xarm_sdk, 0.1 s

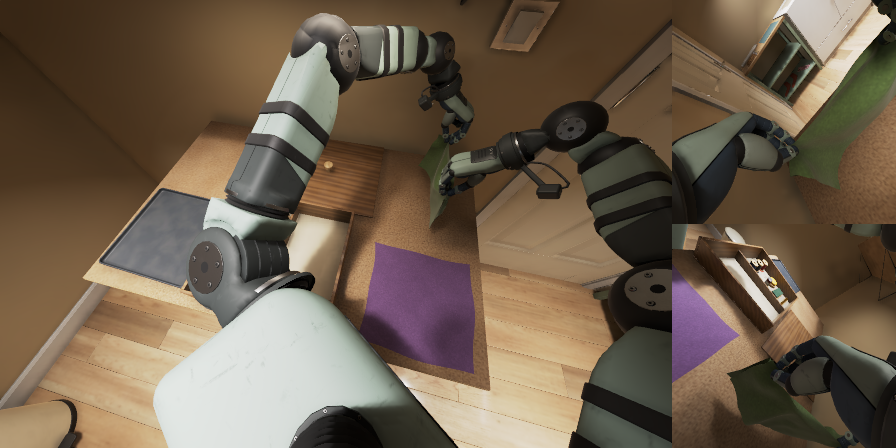R 494 114 174, 1 2 -100, -54 84 1, 0, tips 15 40 102, 17 53 104, 4 40 105, -11 43 102. L 644 222 169, 0 0 -100, -54 84 0, 0, tips 17 -39 103, 19 -51 105, 5 -40 104, -9 -36 47. Base. Head 48 60. Camera 100 52 566, 33 38 -87, 75 -67 0
right.set_servo_cartesian([494.1, 114.0, 174.2, 179.3, 1.0, -147.3])
right.set_gripper_position(0)
right.move_thumb(15.4, 40.2, 102.0)
right.move_index(16.9, 52.8, 103.8)
right.move_middle(3.7, 40.1, 105.4)
right.move_ring(-10.5, 43.4, 102.3)
left.set_servo_cartesian([644.3, 222.4, 169.0, 180.0, 0.2, -147.0])
left.set_gripper_position(0)
left.move_thumb(16.8, -39.3, 102.6)
left.move_index(19.2, -51.3, 104.5)
left.move_middle(4.9, -39.9, 104.0)
left.move_ring(-8.7, -36.2, 46.9)
base.move(0.0, 0.0, 0.0)
head.move(48.2, 59.7)

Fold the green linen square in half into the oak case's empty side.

right.set_servo_cartesian([494.0, 114.0, 174.0, 179.3, 1.0, -147.3])
right.move_thumb(14.8, 48.8, 98.0)
right.move_index(16.8, 49.4, 102.8)
right.move_middle(4.2, 35.0, 102.1)
right.move_ring(-10.5, 43.3, 102.3)
left.set_servo_cartesian([644.5, 222.5, 168.8, 180.0, 0.2, -147.1])
left.move_thumb(14.6, -50.7, 97.3)
left.move_index(18.9, -47.0, 103.1)
left.move_middle(4.2, -33.9, 101.2)
left.move_ring(-9.0, -35.5, 46.7)
base.move(0.1, 0.0, 0.0)
